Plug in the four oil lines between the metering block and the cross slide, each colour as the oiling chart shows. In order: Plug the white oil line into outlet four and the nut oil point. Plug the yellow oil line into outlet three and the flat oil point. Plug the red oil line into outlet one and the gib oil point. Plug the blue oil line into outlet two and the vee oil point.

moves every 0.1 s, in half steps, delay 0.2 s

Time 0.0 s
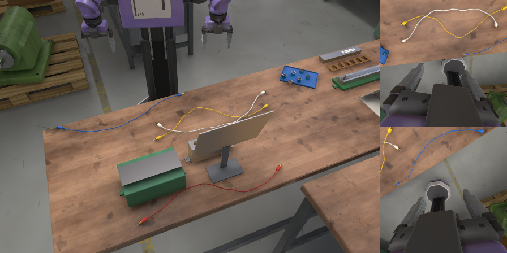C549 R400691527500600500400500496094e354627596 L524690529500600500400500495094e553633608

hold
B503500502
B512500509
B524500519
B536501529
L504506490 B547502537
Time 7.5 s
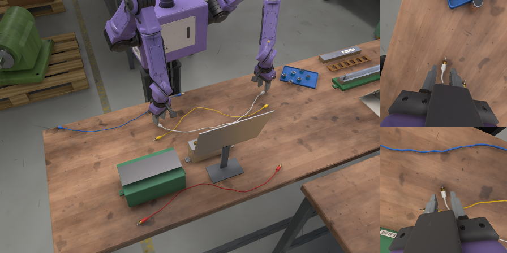C549 R459758482487598511564500577034e454626503 L588758534514598511562500421034e577631569

R498520501500500500500 L500520500
hold
hold
hold
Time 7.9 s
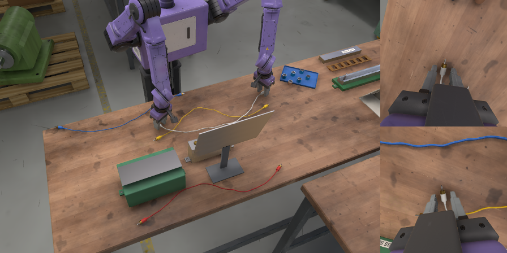C549 R459764482486598511563500578034e457630500 L588764534514598511562500421034e576633563

R501500502500500500466 L500500500500500500466
hold
hold
R500500500
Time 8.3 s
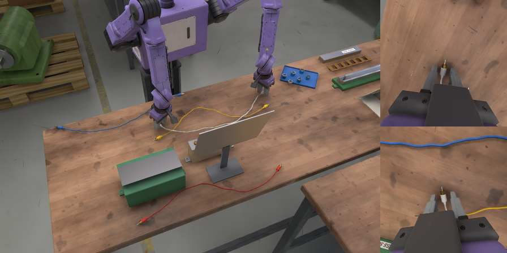C549 R459764482486598511563500578019e457630500 L588764534514598511562500421012e576633563

hold
hold
R499486498500498500500 L496482500
R497470497500496500500 L491466495
R495458498500484500500 L482452493500506500500
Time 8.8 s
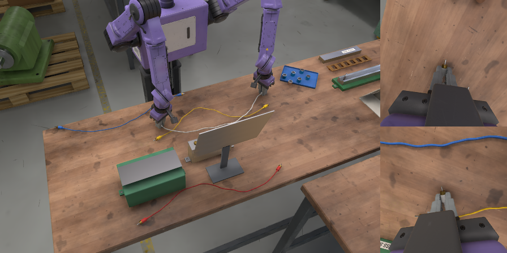C549 R460763482486598511563500578012e457630500 L588763534514598511562500421012e576633563

R494454500500470500500 L471448488500516500500
R488448498500450500500 L451438482500530500500e476464536
R484440494500438500500 L432428472500542500500e471462540
R476434490500430500500 L411420464500552500500e467462540
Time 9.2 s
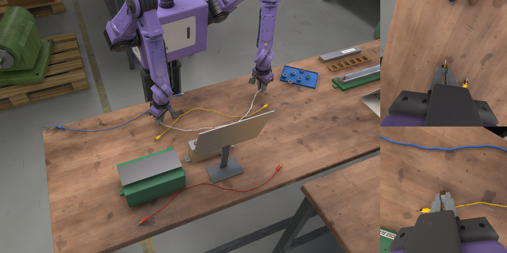C549 R459756482485598508551500586012e453624505 L584755532515598510555500417012e572627568

R471432488500426500500 L397420457500558500500e466466534
R464434487501426502500e428458535 L387424454500562500500e469472524
R463438485501426502500 L386428451501562502500e476480515
R463444483501432502500 L393438452501558502500e481486506
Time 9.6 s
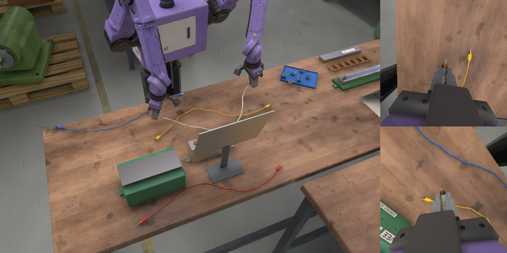C549 R453743479483598500505501600012e443616513 L565739524518598503521499402012e566621574

R465452484503438501500e417476520 L403446454501552502500e485492495
R467458488503446501500e365490479 L412456457501548502500e487496490
R469464489503452501500e306518432 L423464461501542502500e489498485
R470470486500458500500e263558402 L429470465501538502500e492500482
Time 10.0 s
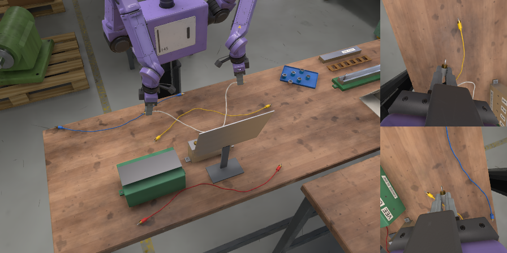C549 R448735477483598496472499596012e428611515 L550731518519598499493500400012e563619574

R472474479497462499500e264602400 L434474467500534500500e491502480
R471474478497462499500e281642414 L433476465500534500500e490502476
R471472478498458501500e302680432 L432476462500536500500e488504471
R468470476498454501500e330706452 L426476459501540502500e485506465
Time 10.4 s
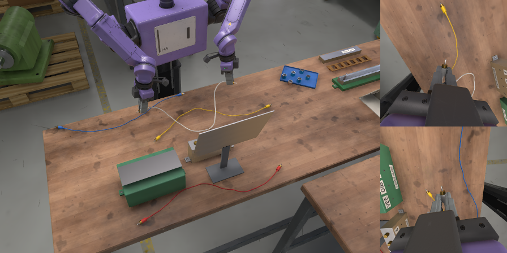C549 R443730475485599492449500586012e388625500 L538726512518598495472500404012e561619571

R462468473498450501500e362724472 L419476452501546502500e482508458
R454468463498442501500e397738493 L406478442500552500500e477512445
R451472456499434503500 L396482433498558501500e473520431
R451484445499428503500e464688522 L390492425498562501500e468528420
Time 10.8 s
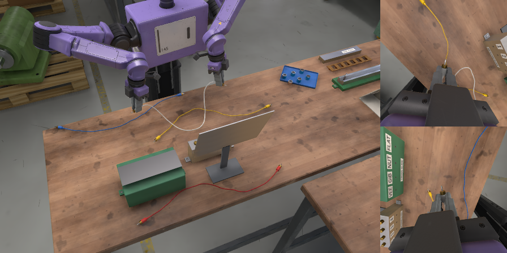C549 R436724469490599486423501564012e361662494 L522721502516598490444501417012e557620564

R456500438501426502500e482628529 L394504419499566503500e466538414
R467520438501426502500e486574530 L401520414499564503500e466550408
R479538439501426502500e490538524 L412534416499560503500e467558412
R492550445499426503500e492514517 L430540427498552501500e474558424
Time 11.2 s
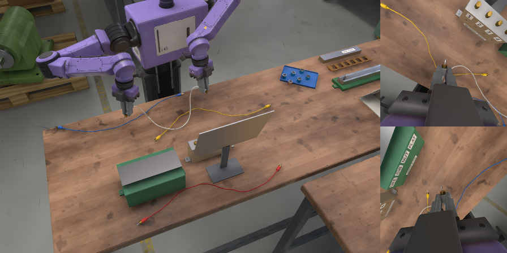C549 R430724460496599483405501530012e356689499 L506722491511598486420501440012e552626550

R501556450498426501500e496500510 L449544435498540501500
R507556456500430500500e497496503 L459554435498526501500
R511554460500438500500 L463568429
R516552465500452500500 L471586421
